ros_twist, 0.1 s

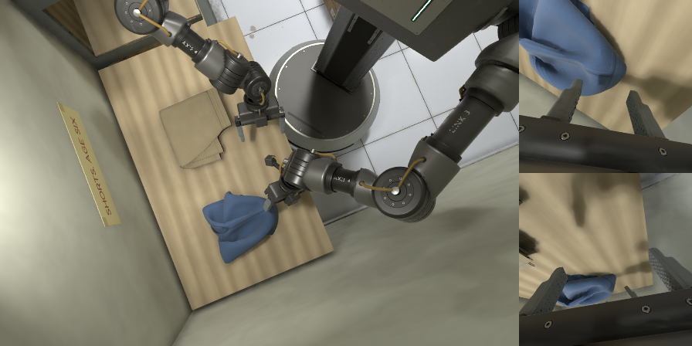R 425 -87 95, 36 36 -86, -70 71 1, 110. L 577 62 80, 50 2 -86, -74 52 -42, 60. Base. Camera 597 12 1226, -6 -4 -100, -54 84 0

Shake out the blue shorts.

right_twist: {linear: {x: 0.000, y: 0.000, z: 0.000}, angular: {x: 0.00, y: 0.00, z: 0.00}}
right_gripper: {position: 0.110}
left_twist: {linear: {x: 0.010, y: 0.004, z: -0.023}, angular: {x: 0.00, y: 0.00, z: 0.00}}
left_gripper: {position: 0.060}
cmd_vel: {linear: {x: 0.000, y: 0.000}, angular: {z: 0.00}}
